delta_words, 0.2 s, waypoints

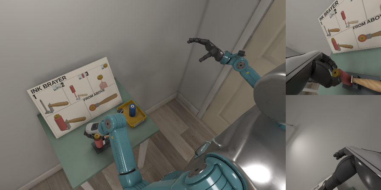R 279 557 695, -94 -4 -33, -32 -19 93, 96, tips 15 -12 123, 21 106 124, 4 106 125. L -172 853 389, 1 100 1, 99 0 -14, 26, tips 15 -27 124, 23 -67 125, 6 -67 125. Base. Camera 976, 5 80 60, 100 -6 0

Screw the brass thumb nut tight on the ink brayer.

R right 0 L right 1 away 1 tipnear 1 ccw 21 close 10t501486496i500506499m500507498 B500500500
